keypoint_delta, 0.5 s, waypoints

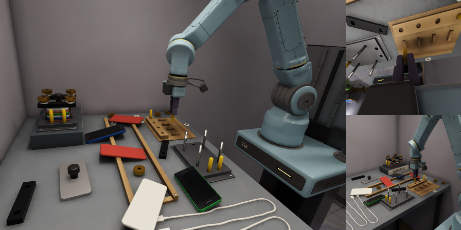R 28 218 640, 0 100 0, -40 0 92, 8. Camera 318, 4 34 94, 99 -11 0

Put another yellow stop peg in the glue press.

R572516429498500507505500492
